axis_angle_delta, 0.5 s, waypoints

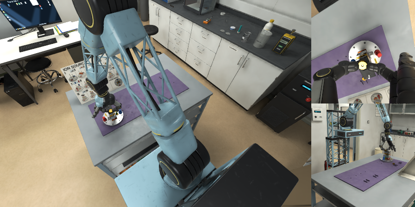R 612 90 125, 0 0 -100, 50 87 0, 18, tips 0 -23 157, 30 108 170, 0 18 159, -30 106 171. Base. Camera 0 160 914, 49 -36 -80, -59 -81 0

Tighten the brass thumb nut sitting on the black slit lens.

position: 0.0 -0.2 0.0; rotation: 0.00 0.00 -1.00 46.8; gripper: 1.6; thumb: 0.0 0.0 -0.1; index: 0.0 -0.1 0.1; middle: 0.0 -0.1 0.0; ring: 0.0 -0.2 0.1
base: 0.0 0.0 0.0
